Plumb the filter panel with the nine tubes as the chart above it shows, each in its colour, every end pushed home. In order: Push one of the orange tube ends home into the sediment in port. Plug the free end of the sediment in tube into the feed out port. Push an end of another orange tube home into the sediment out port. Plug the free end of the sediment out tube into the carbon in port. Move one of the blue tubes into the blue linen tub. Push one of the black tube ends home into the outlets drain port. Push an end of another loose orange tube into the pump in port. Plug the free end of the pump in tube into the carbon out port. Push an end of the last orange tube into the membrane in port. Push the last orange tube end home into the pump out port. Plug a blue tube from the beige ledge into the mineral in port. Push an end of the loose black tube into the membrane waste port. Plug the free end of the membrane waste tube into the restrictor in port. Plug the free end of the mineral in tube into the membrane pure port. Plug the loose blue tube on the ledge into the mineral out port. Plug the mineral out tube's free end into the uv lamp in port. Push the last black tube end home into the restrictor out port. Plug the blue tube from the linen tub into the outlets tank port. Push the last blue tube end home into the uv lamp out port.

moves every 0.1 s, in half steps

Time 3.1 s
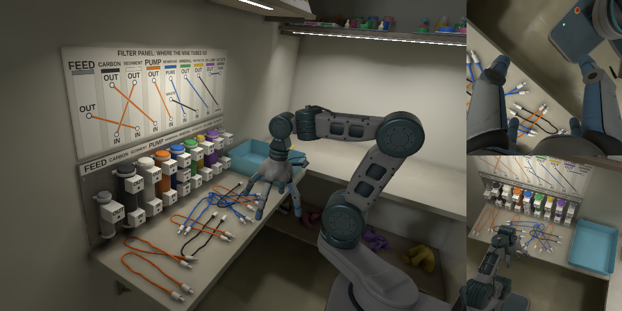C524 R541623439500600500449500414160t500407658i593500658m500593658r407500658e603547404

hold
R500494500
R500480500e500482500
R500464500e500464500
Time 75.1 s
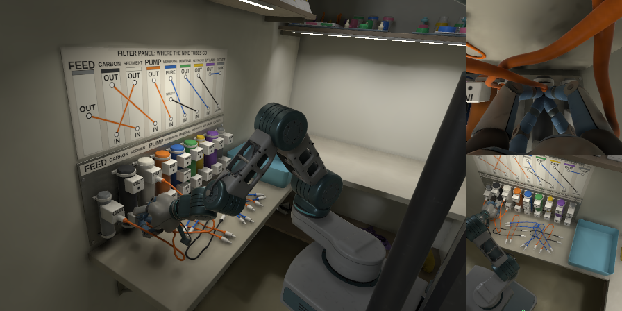C524 R442635423427554542432441457004t500484654i515500655m500508652r492500652e531548405

hold
hold
hold
hold
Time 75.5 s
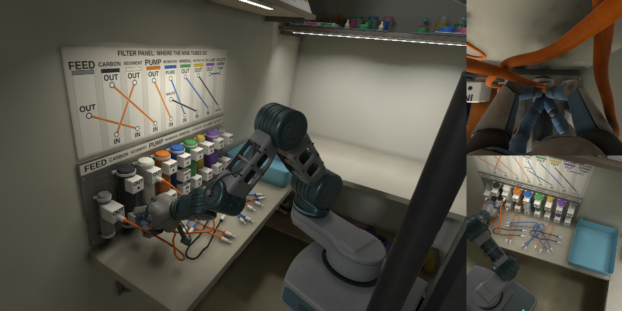C524 R442635423427554542432441457004t500484654i515500655m500508652r492500652e531548405

hold
hold
hold
hold
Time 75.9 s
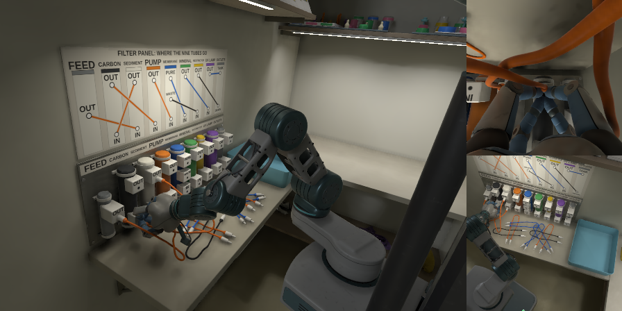C524 R442635423427554542432441457004t500484654i515500655m500508652r492500652e531548405

hold
hold
hold
hold
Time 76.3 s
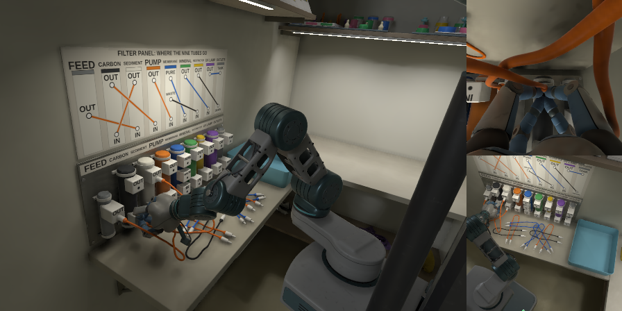C524 R442635423427554542432441457004t500484654i515500655m500508652r492500652e531548405

hold
hold
hold
hold
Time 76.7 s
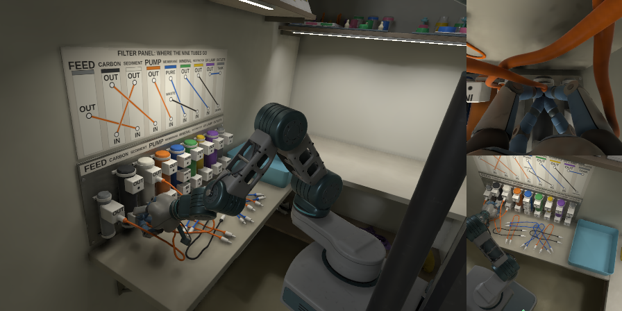C524 R442635423427554542432441456004t500484654i515500655m500508652r492500652e531548405

hold
hold
hold
hold
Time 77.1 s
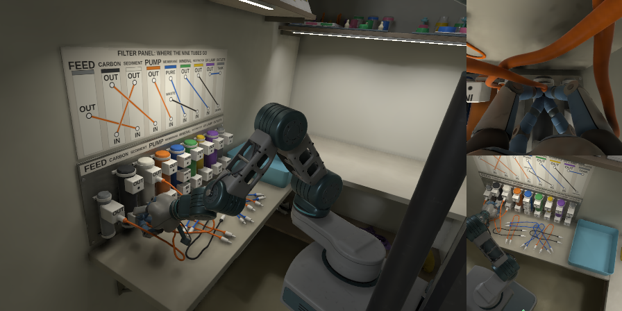C524 R442635423427554542432441457004t500484654i515500655m500508652r492500652e531548405

hold
hold
hold
hold
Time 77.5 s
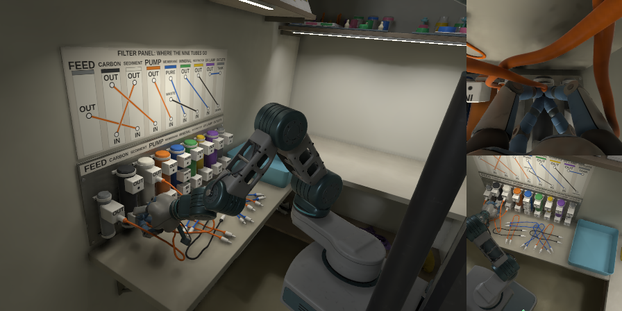C524 R442635423427554542432441457004t500484654i515500655m500508652r492500652e531548405

hold
hold
hold
hold
